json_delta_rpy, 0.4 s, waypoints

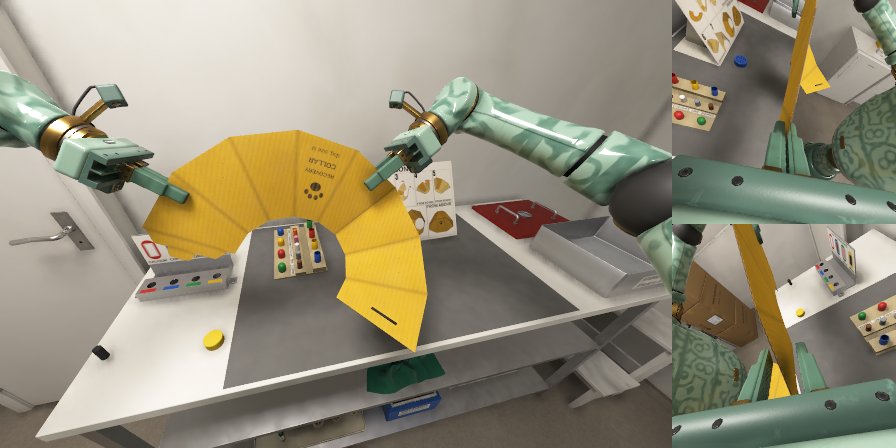R 521 -156 381, -13 81 -57, 95 -7 -31, 30. L 520 168 385, -11 -80 -59, -98 -1 20, 1. Base. Camera 144 -17 546, 82 -16 -55, -20 -98 0

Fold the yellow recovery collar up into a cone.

{"right": {"position": {"x": -1.3, "y": 11.6, "z": 12.5}, "rotation": {"roll": -4.0, "pitch": -5.7, "yaw": 5.7}, "grip": 0.00}, "left": {"position": {"x": 1.1, "y": -12.3, "z": 10.2}, "rotation": {"roll": 3.9, "pitch": 0.2, "yaw": -0.9}, "grip": 0.00}, "base": {"forward": -0.2, "left": 0.3, "turn_left": 0.0}}
